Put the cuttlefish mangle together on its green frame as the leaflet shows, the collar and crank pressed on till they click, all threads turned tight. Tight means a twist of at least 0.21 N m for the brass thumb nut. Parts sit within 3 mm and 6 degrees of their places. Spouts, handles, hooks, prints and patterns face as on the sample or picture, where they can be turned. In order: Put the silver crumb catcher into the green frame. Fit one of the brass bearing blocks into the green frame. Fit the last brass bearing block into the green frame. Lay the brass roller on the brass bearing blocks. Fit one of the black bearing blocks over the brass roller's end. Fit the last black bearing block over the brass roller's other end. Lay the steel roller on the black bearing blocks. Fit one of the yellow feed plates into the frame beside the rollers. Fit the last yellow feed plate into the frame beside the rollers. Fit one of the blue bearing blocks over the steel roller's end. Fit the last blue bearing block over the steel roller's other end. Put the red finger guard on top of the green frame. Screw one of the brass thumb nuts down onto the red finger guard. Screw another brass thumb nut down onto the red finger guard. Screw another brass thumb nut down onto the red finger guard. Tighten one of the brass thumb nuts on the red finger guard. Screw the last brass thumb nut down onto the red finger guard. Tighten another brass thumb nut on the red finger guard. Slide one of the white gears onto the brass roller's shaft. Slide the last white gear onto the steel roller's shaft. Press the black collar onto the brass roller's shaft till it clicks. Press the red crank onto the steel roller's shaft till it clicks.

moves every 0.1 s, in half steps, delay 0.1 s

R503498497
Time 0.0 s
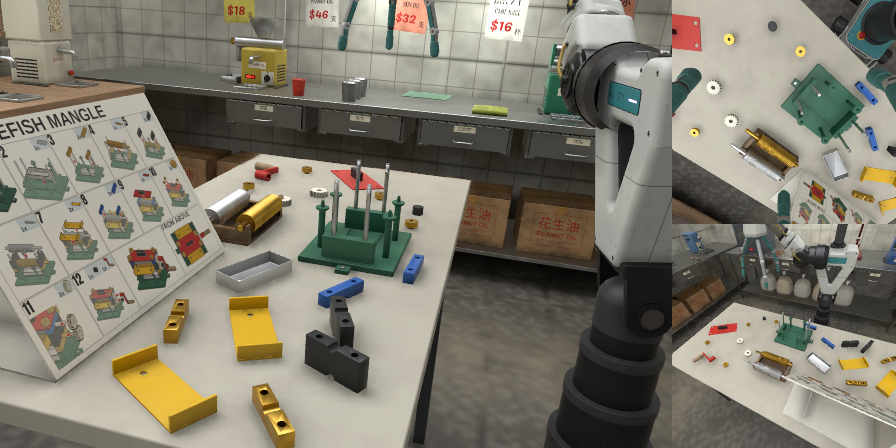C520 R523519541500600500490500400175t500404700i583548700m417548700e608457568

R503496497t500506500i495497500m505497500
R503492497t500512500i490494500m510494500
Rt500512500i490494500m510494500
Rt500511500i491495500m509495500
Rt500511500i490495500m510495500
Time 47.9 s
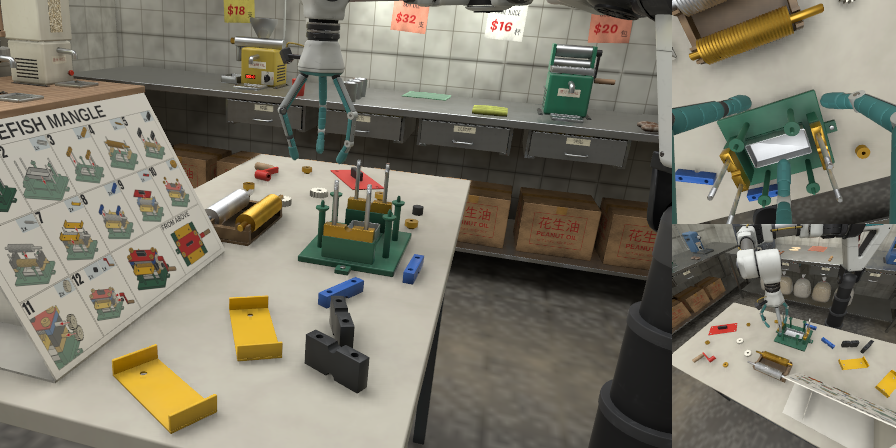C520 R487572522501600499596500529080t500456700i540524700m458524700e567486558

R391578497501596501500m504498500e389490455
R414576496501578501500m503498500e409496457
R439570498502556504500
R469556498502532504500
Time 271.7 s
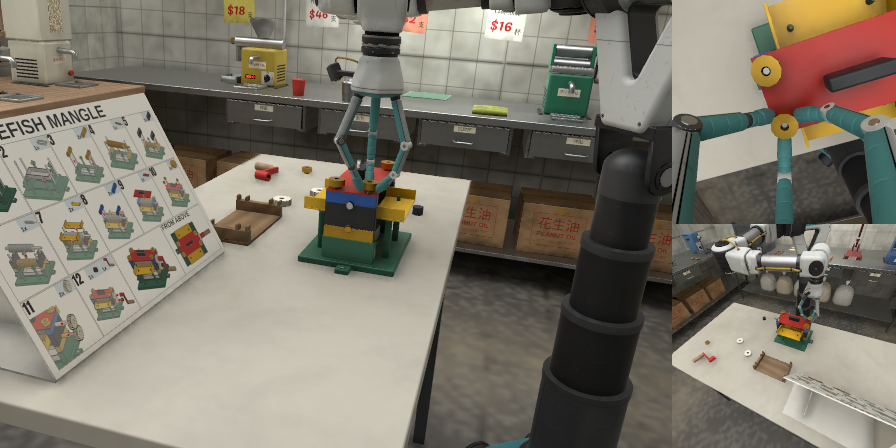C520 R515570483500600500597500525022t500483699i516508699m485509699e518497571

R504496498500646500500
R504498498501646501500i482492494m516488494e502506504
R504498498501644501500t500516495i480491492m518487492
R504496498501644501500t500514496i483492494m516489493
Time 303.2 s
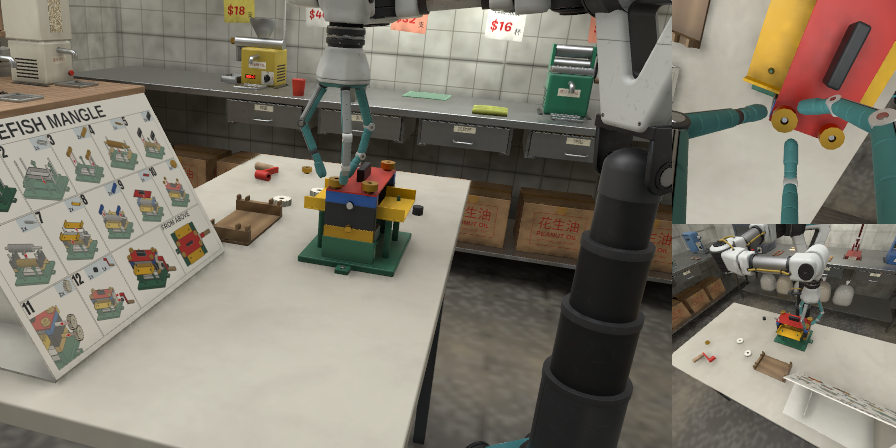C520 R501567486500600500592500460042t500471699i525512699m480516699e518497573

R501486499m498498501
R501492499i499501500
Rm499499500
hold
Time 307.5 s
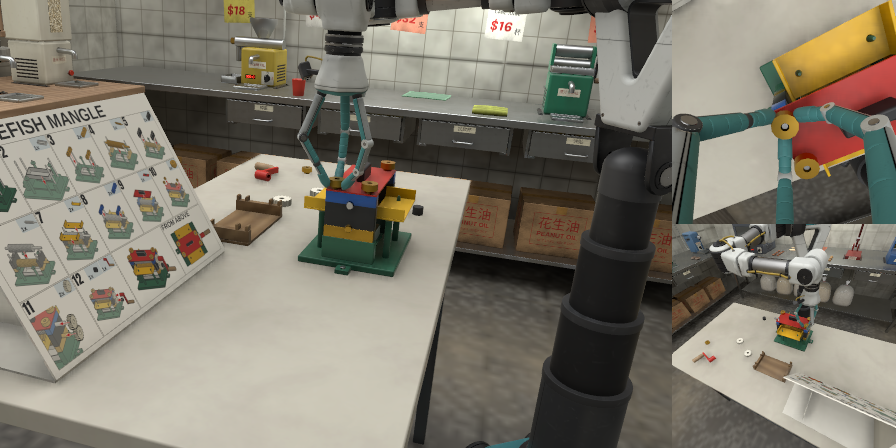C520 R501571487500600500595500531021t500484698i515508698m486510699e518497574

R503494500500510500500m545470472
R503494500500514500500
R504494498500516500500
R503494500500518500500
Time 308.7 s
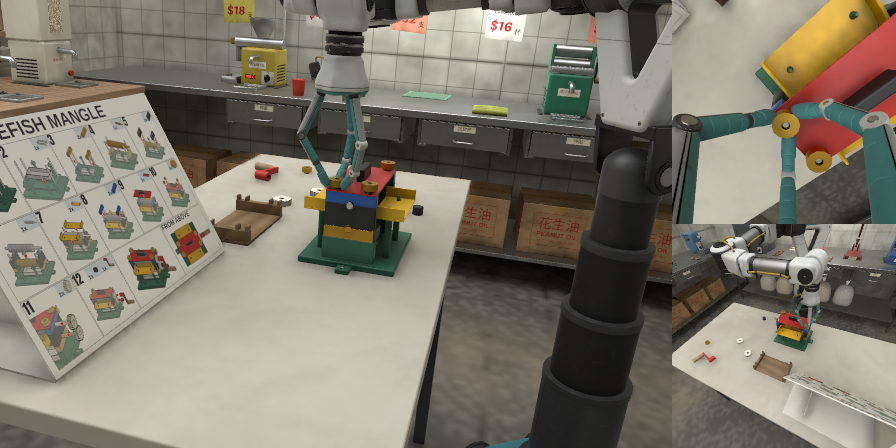C520 R501571486500600500600500505020t500485698i518504698m490512698e519498574

R503494503500516500500
R504494501500514500500t501537483i445486471m537460472
R504494498501512501500t501537483i448487472m539459471
R504494496501512501500t501537483i448488472m538458471
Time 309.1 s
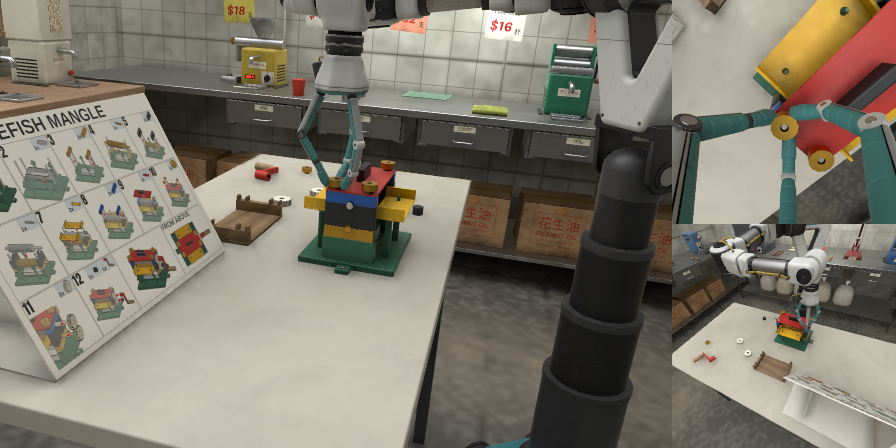C520 R501571487500600500600500497020t500485698i515503698m488513699e519498574

R503494497500512500500t501537483i447489473m538457471
Rt501537483i447490472
R503494497500506500500t501537483i446491472m537455470
hold
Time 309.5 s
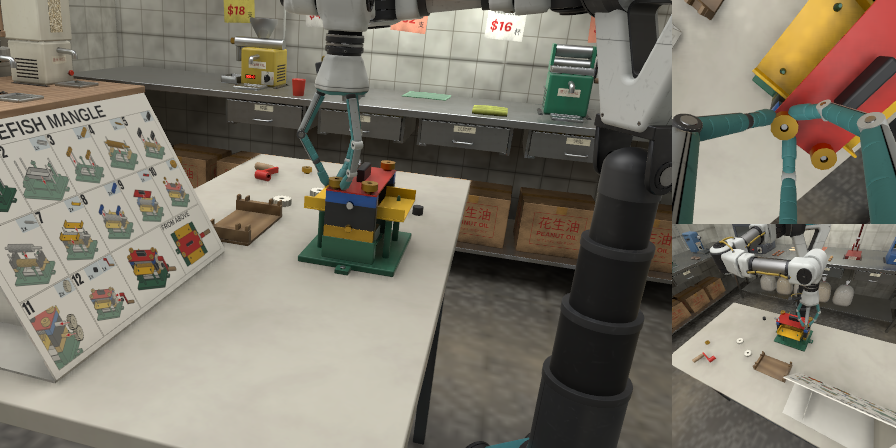C520 R501571487500600500600500492020t500485698i515503698m488513699e519499574

Rt501537483i446493472m536454470
hold
Rt500507496i481500493m512480492
Rt500486500i512507500m487508500
Rt500487499i511506498m488507499
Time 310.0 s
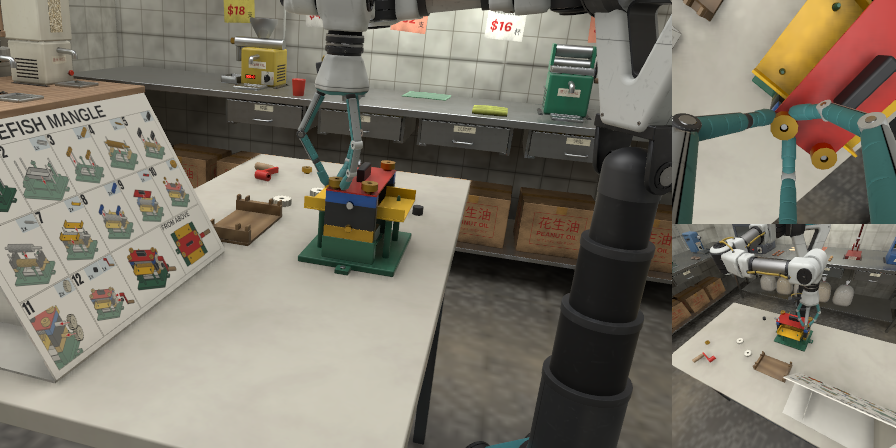C520 R501571487500600500600500491024t500481697i517504698m487514698e519498573

Rt500485500i512507498m487508499
Rt500497501i507505501m495502501
Rt500502502i500503503m500496502
Rt500505502i496502503m502494502
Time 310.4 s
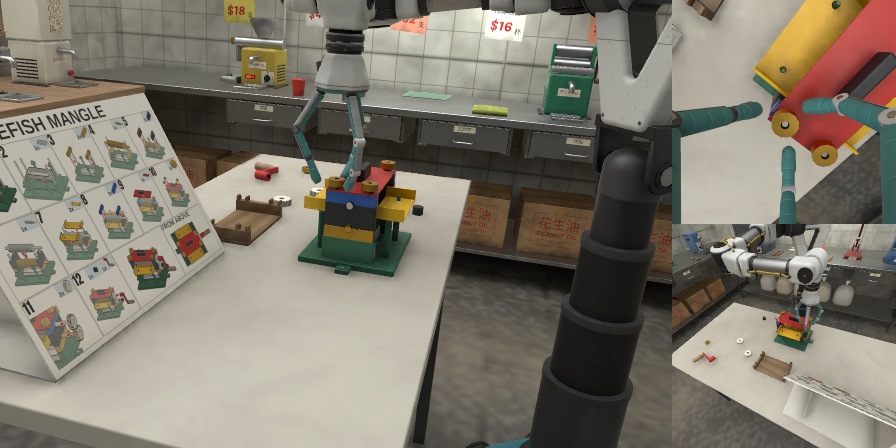C520 R501571487500600500600500490049t500471698i529513698m475519699e518498573

Ri495500501m503495500
hold
Ri498500500
Rm500499500
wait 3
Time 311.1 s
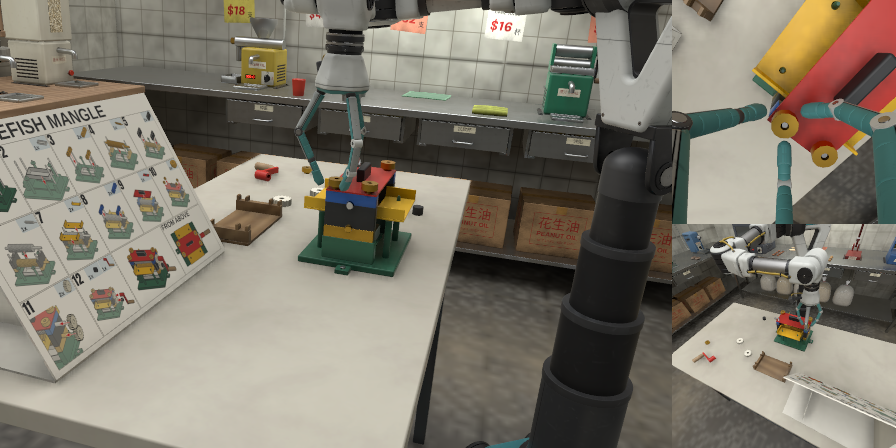C520 R501571487500600500600500490040t500473699i523513699m477514699e519498573

hold
R503500500
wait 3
R503488497
R503476500t500505499i495497499m505497499e500484508
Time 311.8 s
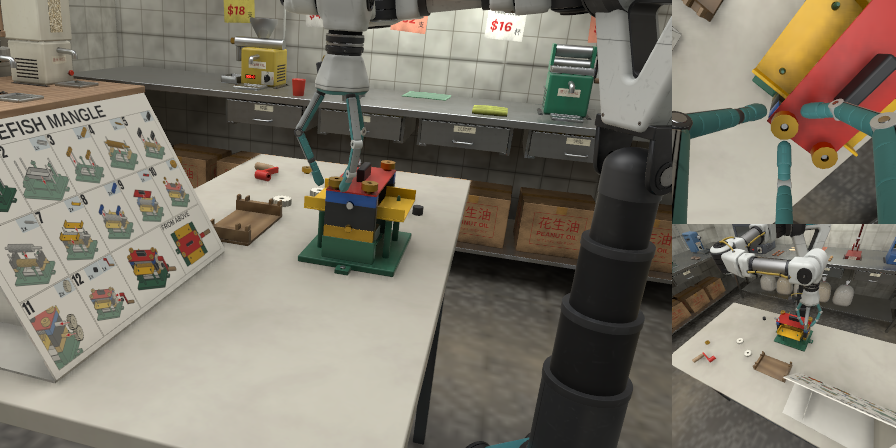C520 R501571487500600500600500490040t500473699i523513699m477514699e519498574

R502458513500498500500t500501500i499500500m500499500
R498450534500496500500
R496464570500492500500m498501501
R490488602500490500500t500499500
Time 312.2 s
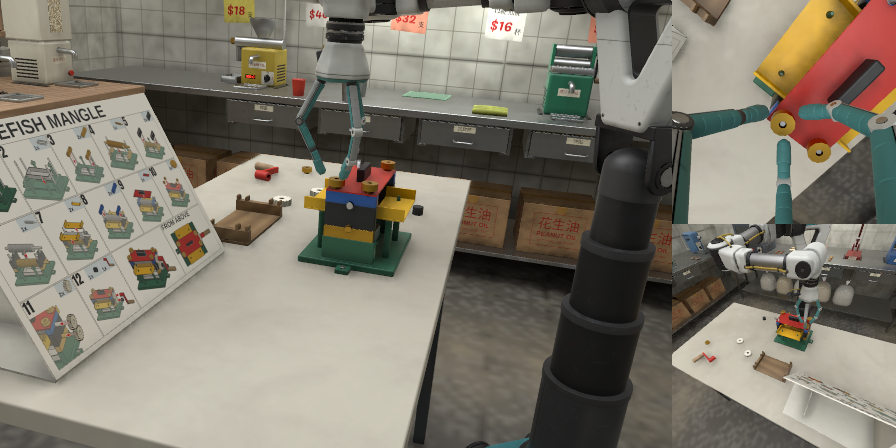C520 R501564490500600500600500492037t500475699i521512699m478512699e520494579

R491510628500486500500
R488520639500486500500
R487524641500484500500
R487526641500484500500
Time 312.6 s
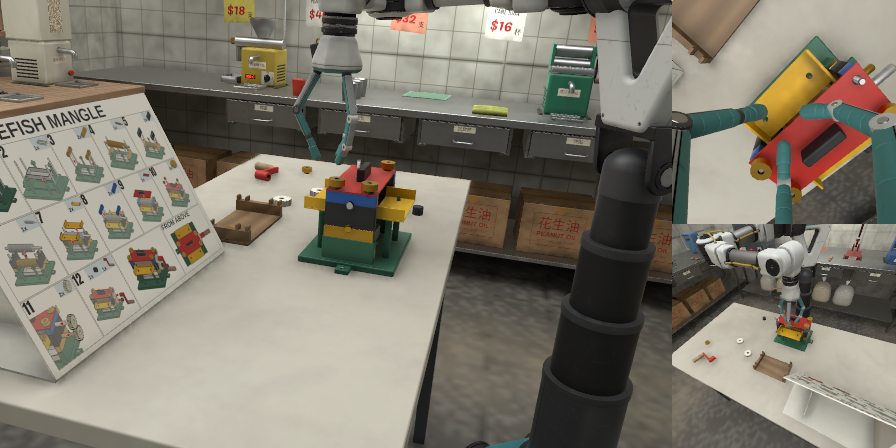C520 R498566513500600499600500500038t500474699i522513699m477513700e532494599

R487526641501484501500
R487526641501486501500
R487524641501486501500
R487524641500486500500
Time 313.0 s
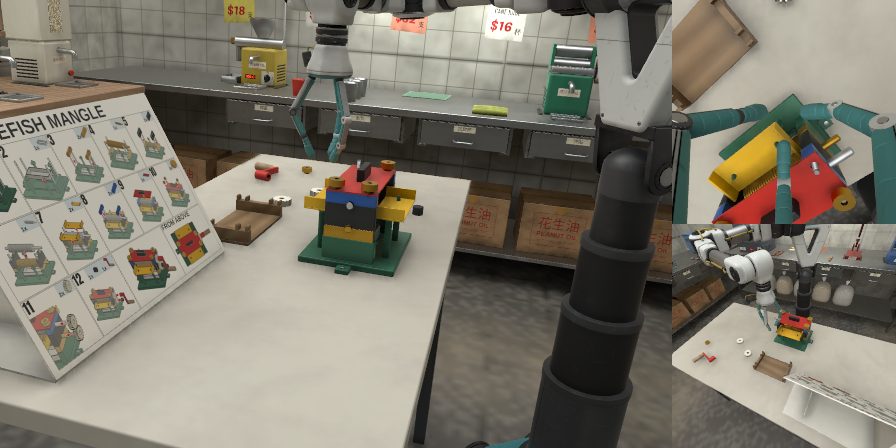C520 R495571539500600499600500510038t500474699i522513699m477513700e547492614

R487524641501484499500
R488526642501484501500
R487526641501484501500
R488526642501486501500
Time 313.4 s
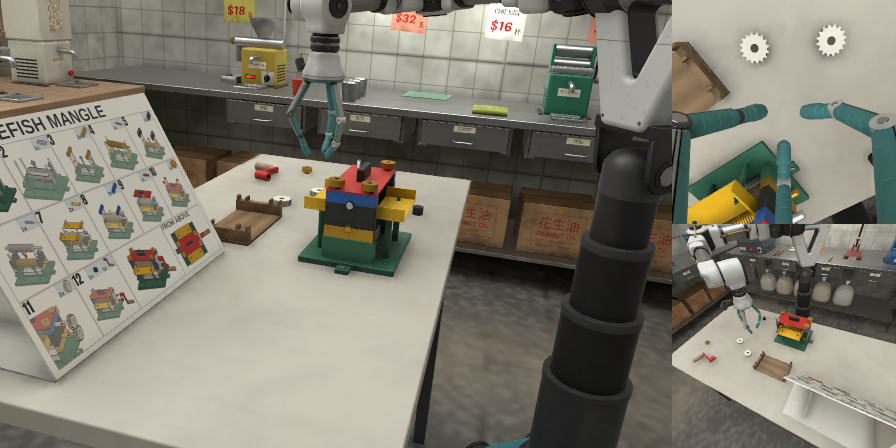C520 R492576565500600500598500519038t500474699i522513699m477513700e560489623

R487524641500486500500
R486524642501484501500
R487524641501484501500
R487524641501484501500
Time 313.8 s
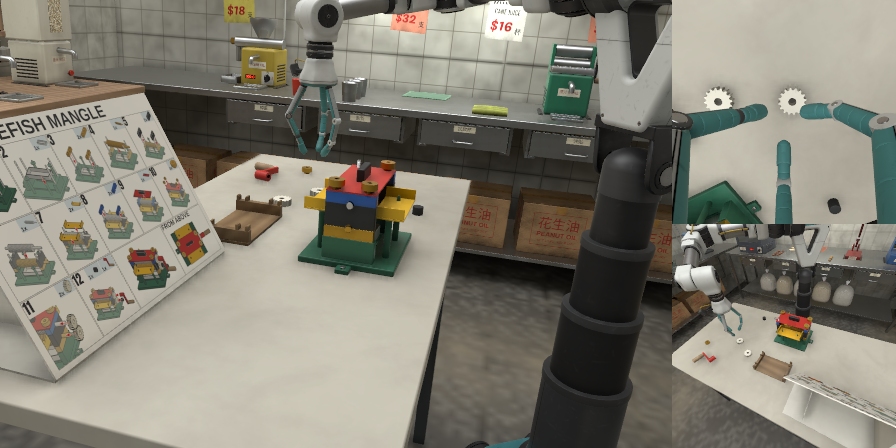C520 R489581591500600499596500528038t500474699i522513699m477513700e569487628

R487526641501486501500
R487524641501484501500
R487524638501486501500
R488524628501486501500
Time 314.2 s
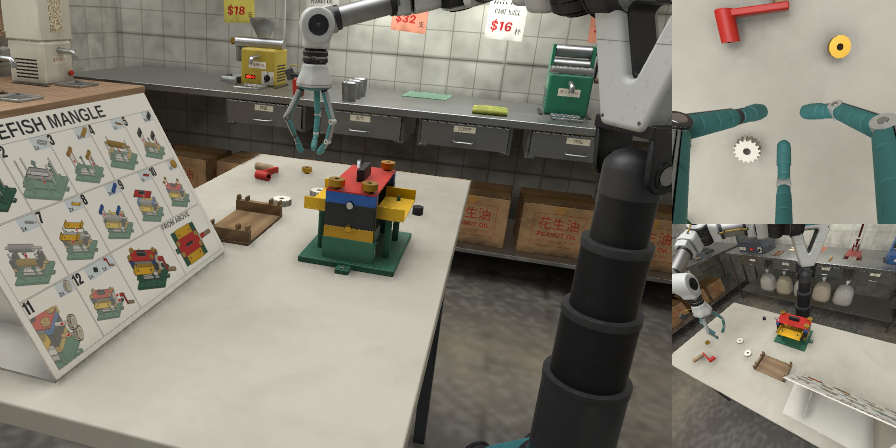C520 R486586616500600500593500537038t500474699i522513699m477513700e571486629

R493532602501488501500
R496540572
R499538540501496501500
R501530514
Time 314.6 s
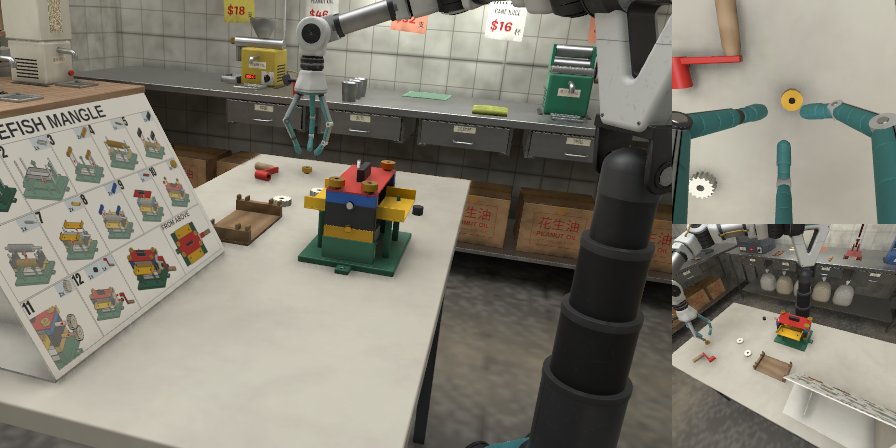C520 R484593634500600500590500543038t500474699i522513699m477513700e568489628

hold
R503504497
hold
hold
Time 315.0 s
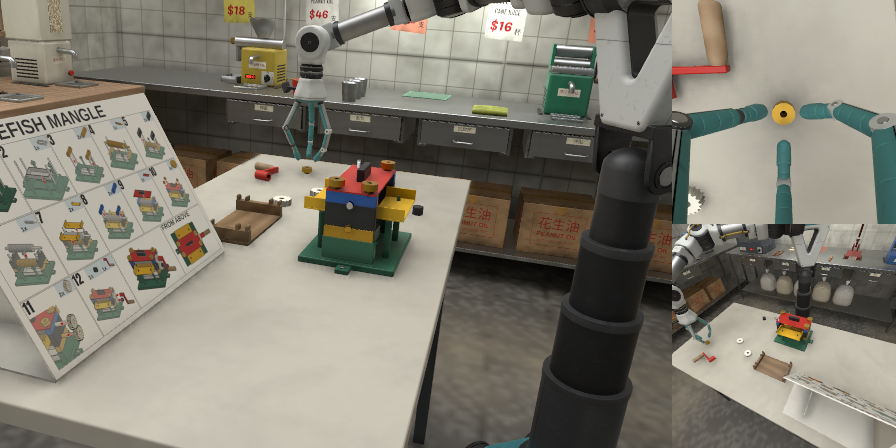C520 R484596635500600500590500543038t500474699i522513699m477513700e568489627

hold
hold
hold
R504496496
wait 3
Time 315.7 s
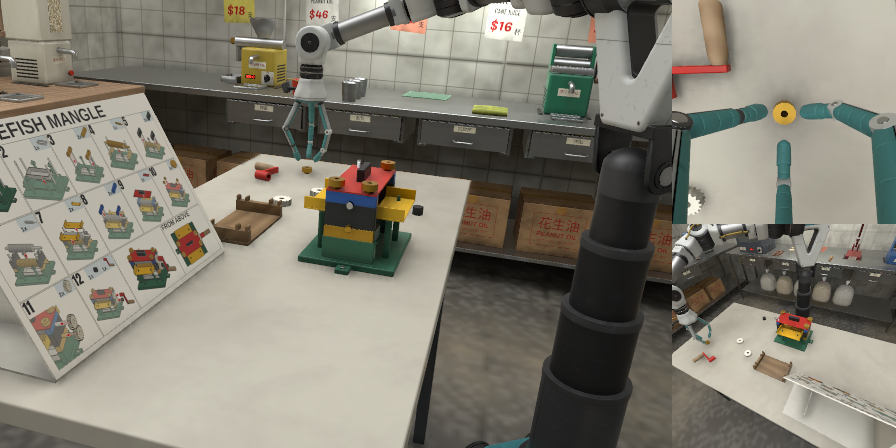C520 R484596635500600500590500543038t500474699i522513699m477513700e568489627

R504504498500504500500
R504512498500508500500
R504526498500510500500
R503532497500508500500
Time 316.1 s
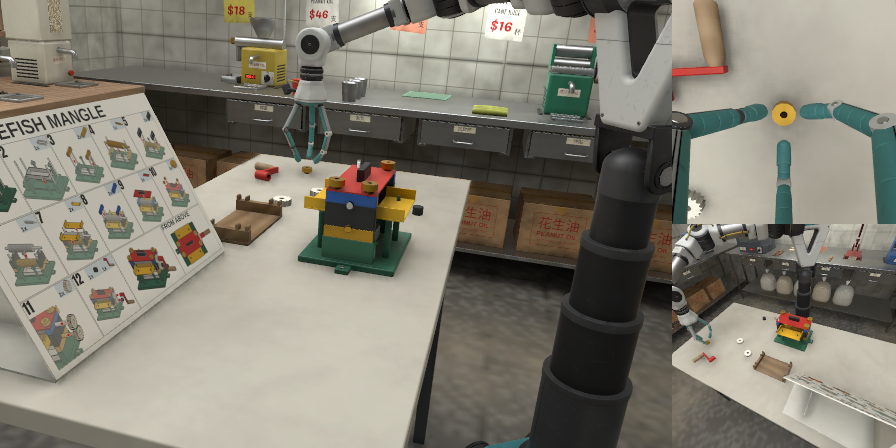C520 R484599635500600500592500540038t500474699i522513699m477513700e567490627

R501532496
R501524499500502500500
R503514500
hold
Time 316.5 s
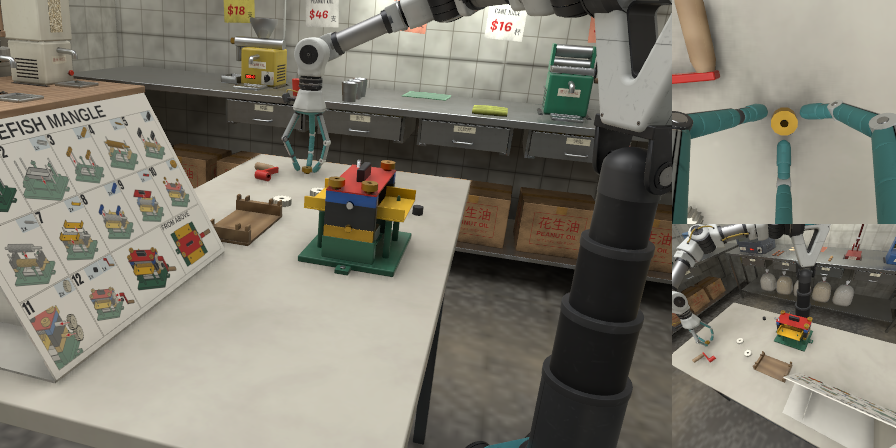C520 R484604635500600500592500538038t500474699i522513699m477513700e565492626

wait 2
R503498497t500502500i499499500m503499500
R503500497t500505500i497498500m505498500
Rm504497500
Rt500504500i497498500m504497500
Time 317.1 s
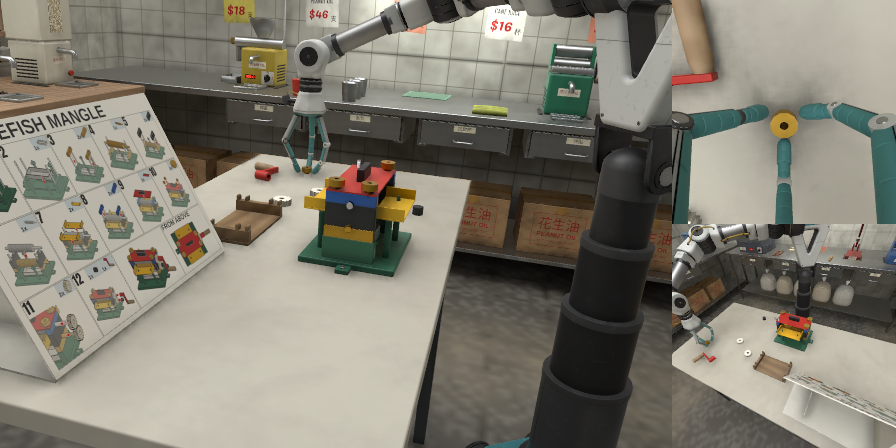C520 R484605635500600500592500538032t500478699i520511699m481511700e565492626

R504496498t500504500i497498500m504497500
Rt500504500i497498500m505498500
Rt500505500i497498500m505498500
R503494497t500503499i496498499m505497498
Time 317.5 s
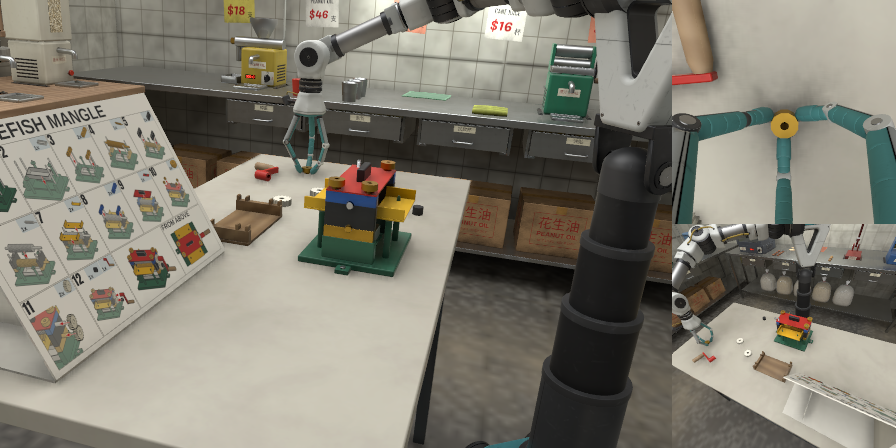C520 R484605635500600500592500538025t500482700i517510699m485509700e565492626

R504486496t500510496i486492495m514491494
R504476493500496500500t500518493i476487490m523485489
R509462476500478500500t500520493i474486489m525485489
R515454451500456500500m525485488
